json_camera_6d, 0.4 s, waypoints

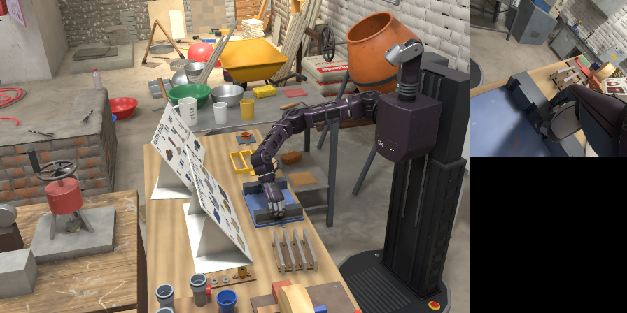R 156 201 1673, 4 86 50, 43 44 -79, 26, tips 20 25 103, 15 65 105, 3 62 105, -11 59 102, -23 58 92. Base. Camera 1031, -6 -88 -48
{"arm": {"position": [0.156, 0.201, 1.673], "rotation": [0.900, -0.248, 0.357, 0.433, 0.438, -0.788], "gripper": 0.026, "thumb": [0.020, 0.025, 0.103], "index": [0.015, 0.065, 0.105], "middle": [0.003, 0.062, 0.105], "ring": [-0.011, 0.059, 0.102], "little": [-0.023, 0.058, 0.092]}, "base": [0.000, 0.000, 0.000]}

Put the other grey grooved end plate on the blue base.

{"arm": {"position": [0.157, 0.200, 1.673], "rotation": [0.901, -0.248, 0.357, 0.433, 0.436, -0.789], "gripper": 0.027, "thumb": [0.020, 0.023, 0.103], "index": [0.015, 0.067, 0.105], "middle": [0.003, 0.064, 0.105], "ring": [-0.011, 0.061, 0.102], "little": [-0.023, 0.059, 0.092]}, "base": [0.000, 0.000, 0.000]}
